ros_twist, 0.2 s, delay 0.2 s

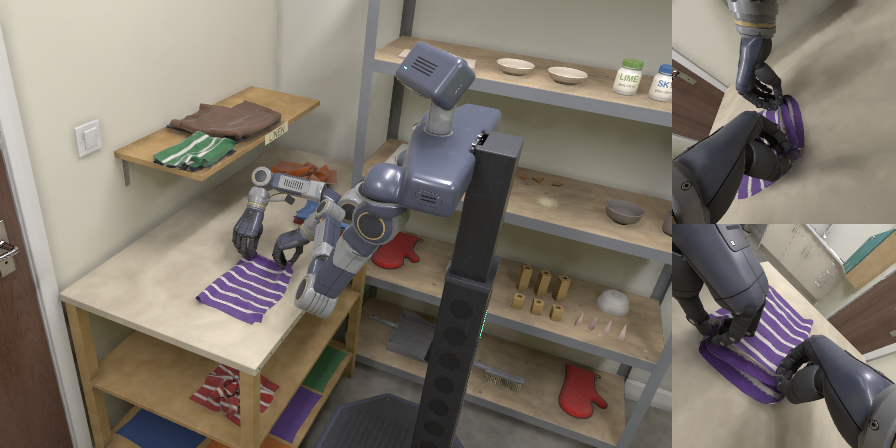R 558 -35 835, 0 5 -100, -11 99 5, 0, tips 16 42 122, 21 56 125, 4 55 124, -13 53 122, -27 54 109. L 436 -46 835, 4 1 -100, -97 -23 -4, 4, tips 16 -39 123, 21 -58 125, 4 -59 124, -13 -55 122, -27 -57 109. Base. Camera -222 1259 1837, 31 -80 -50, -91 -40 7

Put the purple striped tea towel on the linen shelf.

right_twist: {linear: {x: -0.034, y: 0.018, z: 0.051}, angular: {x: 0.00, y: 0.00, z: 0.00}}
right_gripper: {position: 0.000}
right_thumb: {thumb_x: 0.000, thumb_y: 0.000, thumb_z: 0.000}
right_index: {index_x: 0.000, index_y: 0.000, index_z: 0.000}
right_middle: {middle_x: 0.000, middle_y: 0.000, middle_z: 0.000}
right_ring: {ring_x: 0.000, ring_y: 0.000, ring_z: 0.000}
right_little: {little_x: 0.000, little_y: 0.000, little_z: 0.000}
left_twist: {linear: {x: -0.031, y: 0.021, z: 0.053}, angular: {x: 0.00, y: 0.00, z: 0.00}}
left_gripper: {position: 0.000}
left_thumb: {thumb_x: 0.000, thumb_y: -0.006, thumb_z: 0.000}
left_index: {index_x: 0.000, index_y: 0.000, index_z: 0.000}
left_middle: {middle_x: 0.000, middle_y: 0.006, middle_z: 0.004}
left_ring: {ring_x: 0.000, ring_y: 0.005, ring_z: 0.000}
left_little: {little_x: 0.000, little_y: 0.000, little_z: 0.000}
cmd_vel: {linear: {x: 0.000, y: 0.000}, angular: {z: 0.00}}
